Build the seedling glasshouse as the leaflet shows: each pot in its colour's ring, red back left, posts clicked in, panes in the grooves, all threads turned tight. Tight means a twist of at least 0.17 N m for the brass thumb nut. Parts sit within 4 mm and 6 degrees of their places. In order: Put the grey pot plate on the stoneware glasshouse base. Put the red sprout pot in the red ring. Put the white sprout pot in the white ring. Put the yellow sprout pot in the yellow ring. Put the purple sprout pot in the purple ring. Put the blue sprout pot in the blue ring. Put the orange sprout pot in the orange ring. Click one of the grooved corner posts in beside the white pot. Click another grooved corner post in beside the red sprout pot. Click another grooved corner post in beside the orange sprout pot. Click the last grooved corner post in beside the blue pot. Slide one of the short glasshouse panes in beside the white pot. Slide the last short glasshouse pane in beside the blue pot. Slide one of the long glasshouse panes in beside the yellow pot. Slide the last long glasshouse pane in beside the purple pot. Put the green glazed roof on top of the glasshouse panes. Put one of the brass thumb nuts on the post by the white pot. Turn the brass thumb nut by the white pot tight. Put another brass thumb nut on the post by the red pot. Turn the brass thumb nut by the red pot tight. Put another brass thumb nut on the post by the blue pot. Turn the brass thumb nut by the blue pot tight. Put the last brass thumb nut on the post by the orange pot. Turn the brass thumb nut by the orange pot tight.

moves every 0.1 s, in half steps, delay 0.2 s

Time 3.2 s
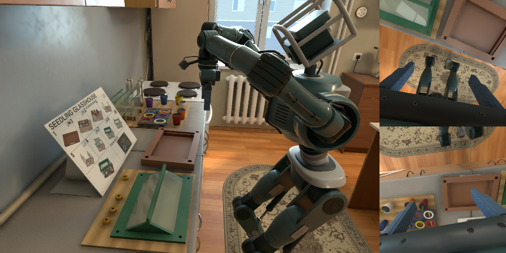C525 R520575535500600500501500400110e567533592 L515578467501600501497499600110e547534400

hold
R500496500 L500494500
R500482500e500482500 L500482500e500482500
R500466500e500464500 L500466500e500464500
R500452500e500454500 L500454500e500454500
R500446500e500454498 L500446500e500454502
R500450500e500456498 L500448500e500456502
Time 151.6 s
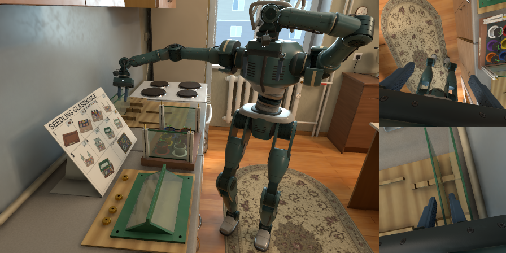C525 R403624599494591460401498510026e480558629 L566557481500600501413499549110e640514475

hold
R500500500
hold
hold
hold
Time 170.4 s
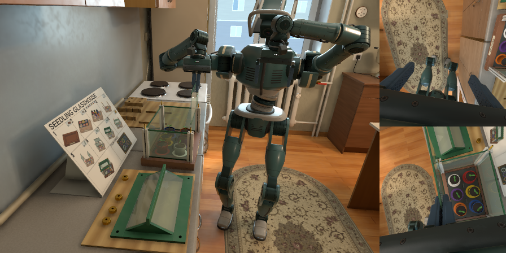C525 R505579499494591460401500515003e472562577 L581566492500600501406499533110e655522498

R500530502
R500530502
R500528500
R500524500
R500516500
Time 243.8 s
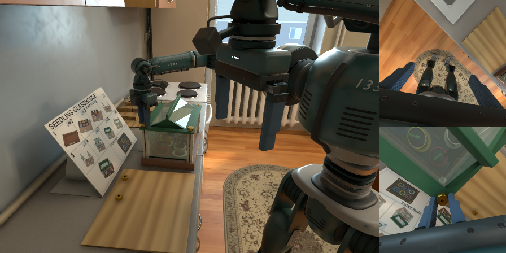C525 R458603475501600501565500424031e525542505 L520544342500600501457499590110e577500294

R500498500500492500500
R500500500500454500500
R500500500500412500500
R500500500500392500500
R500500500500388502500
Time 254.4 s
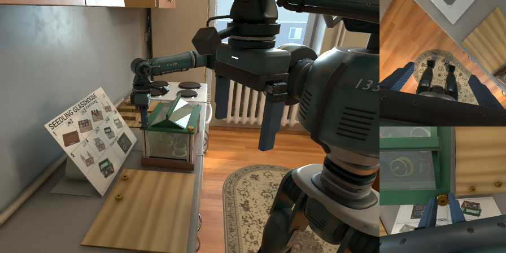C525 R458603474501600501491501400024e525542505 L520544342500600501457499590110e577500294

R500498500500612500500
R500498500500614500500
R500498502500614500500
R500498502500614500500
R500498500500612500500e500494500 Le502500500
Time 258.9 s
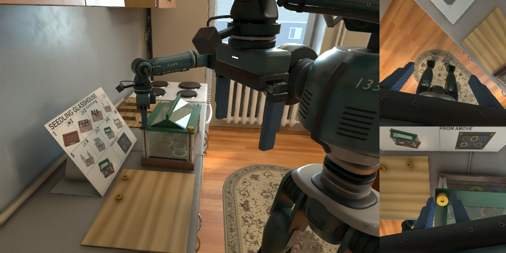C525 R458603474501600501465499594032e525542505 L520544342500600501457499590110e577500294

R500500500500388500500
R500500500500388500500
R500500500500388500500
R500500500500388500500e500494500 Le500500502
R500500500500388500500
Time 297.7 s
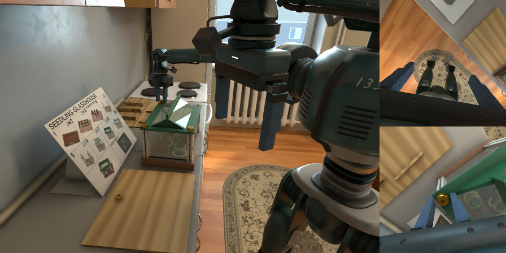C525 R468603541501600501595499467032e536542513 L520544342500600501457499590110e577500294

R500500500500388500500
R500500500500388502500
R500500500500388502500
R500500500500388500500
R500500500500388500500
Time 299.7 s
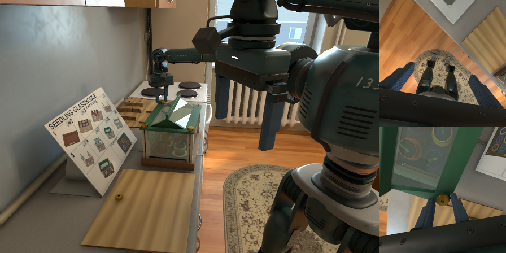C525 R468603541501600501420502439032e537542513 L520544342500600501457499590110e577500294

R500500500500476500500
hold
hold
R500500500500516500468
R500500500498536502500
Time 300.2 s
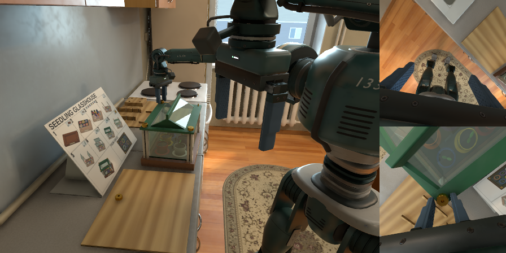C525 R468603541501600501442502418032e536542513 L520544342500600501457499590110e577500294

R500498502498568502500
R500500500500596500500
R500500500500612500500
R500500500500614500500
R500500500500614500500
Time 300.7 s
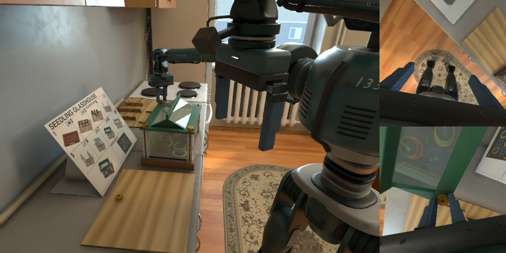C525 R468603541500600501404501473024e537541513 L520544342500600501457499590110e577500294

R500500500498612500500
R500500500498612500500
R500500500500614498500
R500500500500612498500
R500500500500612500500
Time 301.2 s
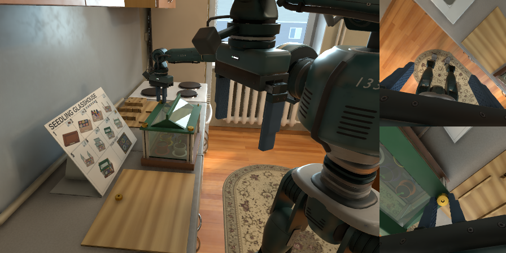C525 R468603541501600501428500570024e537541513 L520544342500600501457499590110e577500294

R500500500498614500500
R500500500498614500500
R500500500500614500500
R500500500498614500500
R500500500498612500500
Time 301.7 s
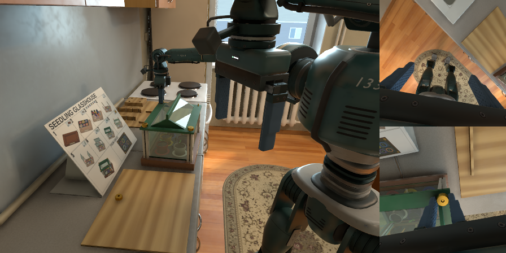C525 R468603541501600501524499597024e537541513 L520544342500600501457499590110e577500294

R500500500498614500500
R500500500498614500500
R500500500498614500500
R500500500498614500500
R500500500498614500500
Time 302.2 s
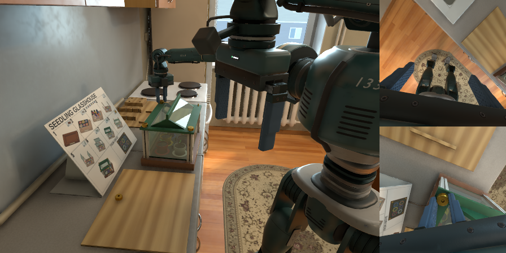C525 R468603541501600501596499528024e537541513 L520544342500600501457499590110e577500294

R500500500500614500500
R500500500500612500500
R500500500500612500500
R500500500498614500500
R500500500498614500500
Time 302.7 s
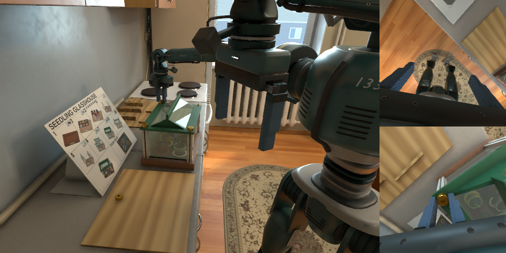C525 R468603541501600501573500431024e537541513 L520544342500600501457499590110e577500294

R500500500500610500500
R500500500500590498500
R500500500498564498510
R500500500498536500508
hold
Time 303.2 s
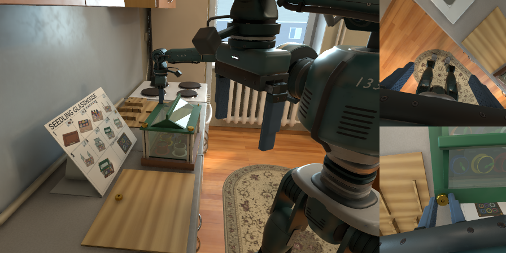C525 R468603541501600501494501400026e537541513 L520544342500600501457499590110e577500294

R502500500500502500500
R502500500500492500500
R500500500500454500500
R500500500500412500500
R500500500502392500500
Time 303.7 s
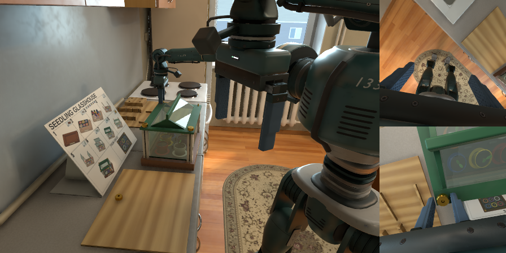C525 R468603541501600501502501400032e537541513 L520544342500600501457499590110e577500294

R500500500502386500500
R500500500500388500500
R500500500500388500500
R500500500500388500500
R500500500500386500500
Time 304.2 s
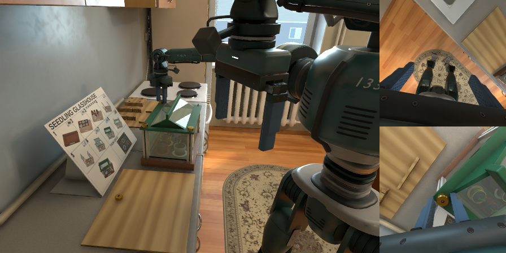C525 R468603541501600501586500449032e537541513 L520544342500600501457499590110e577500294

R500500498500388502500
R500500498500388502500
R500500500500388500500
R498500502500388500500
R498500502500388500500
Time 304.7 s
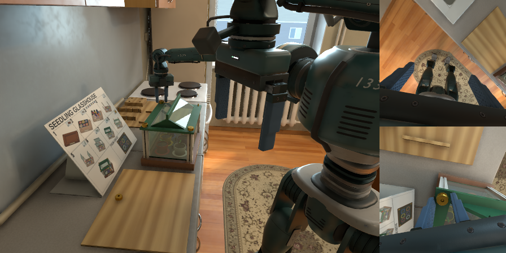C525 R468603541501600501587499549032e537541513 L520544342500600501457499590110e577500294

R500500500500388500500
R500500498500388502500
R500500500500388502500
R502500500502388500500
R500500500502388500500
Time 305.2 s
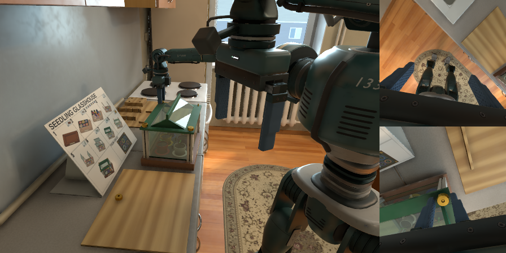C525 R468603541501600501502499600032e537541513 L520544342500600501457499590110e577500294

R500500500500388500500
R500500500500396500500
R500500500500434500500
R500500500500476500500
hold
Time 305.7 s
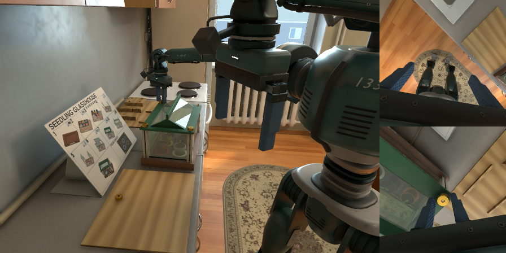C525 R468603541501600501423500564032e537541513 L520544342500600501457499590110e577500294

R500500500500500500500
hold
R500500500500502500468
R500500500500516500500
R500500500500534500500
R500500500500568500500
R500500500500592500500
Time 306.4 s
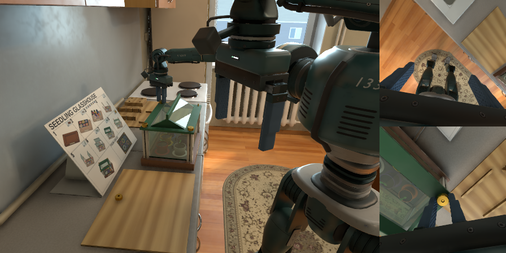C525 R468603541501600501427500569024e537541513 L520544342500600501457499590110e577500294

R500500500500580500500
R500500500500552500500
R500500500500540500500
R500500500500538500500
R500500500500538500500
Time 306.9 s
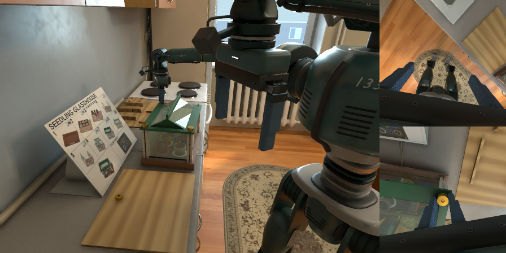C525 R468603541501600501481499598023e537541513 L520544342500600501457499590110e577500294

R502500500500542500500
R502500500500568500500
R500500500498596500500
R500500500498610500500
R500500500500610500500
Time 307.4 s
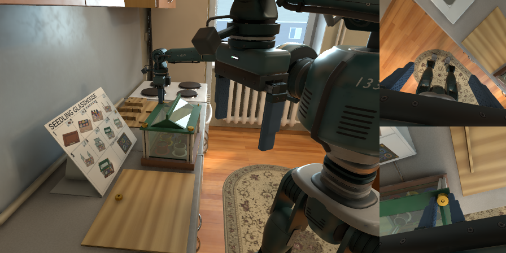C525 R468603541501600501530498595023e537540513 L520544342500600501457499590110e577500294

R500500500498592500500
R500500500498570500500
R500500500500558500500
R500500500500556500500
R500500500500556500500
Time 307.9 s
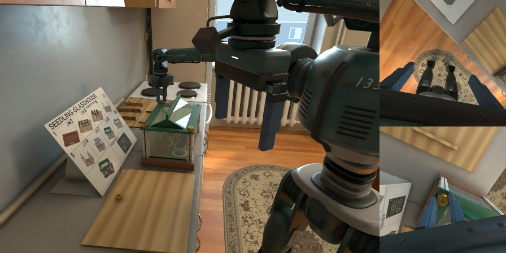C525 R468603541501600501591499542023e537541513 L520544342500600501457499590110e577500294

R500500500500556500500
R500500500500556500500
R500500500500556500500
R500500500498556500500
R500500500498554500500
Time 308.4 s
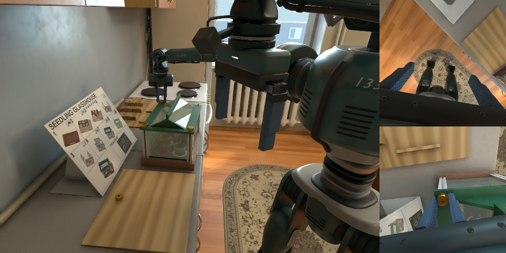C525 R468603541501600501600499491023e537541513 L520544342500600501457499590110e577500294

R500500500500542500500
R500500500500496500500
hold
hold
hold
